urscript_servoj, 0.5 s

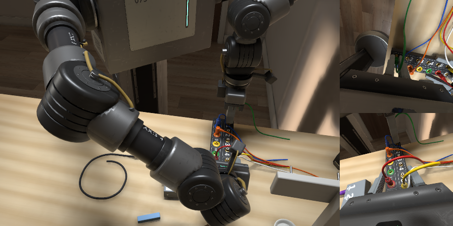R joints 93 10 -129 70 -16 73 -137, 474 -9 31, -70 54 -47, 61 79 0, 60. L joints 115 8 -115 128 -58 8 78, 380 82 55, 1 0 -100, 79 -61 0, 11. Torso joints 600. Base. Camera 798 -320 586, -65 33 -68, 45 89 0
servoj([1.6278, 0.1692, -2.2442, 1.2298, -0.2767, 1.2734, -2.3911]) # right
rq_move(116) # right
servoj([2.0129, 0.1367, -2.0131, 2.2257, -1.0179, 0.1318, 1.3677]) # left
rq_move(230) # left
set_torso([0.600])
set_base([0.000, 0.000, 0.0000])

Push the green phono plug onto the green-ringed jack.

servoj([1.5612, 0.1591, -2.2354, 1.1539, -0.2570, 1.3345, -2.4015]) # right
rq_move(140) # right
servoj([2.0238, 0.1431, -2.0072, 2.2064, -1.0200, 0.1674, 1.3473]) # left
rq_move(255) # left
set_torso([0.598])
set_base([0.000, 0.000, 0.0001])
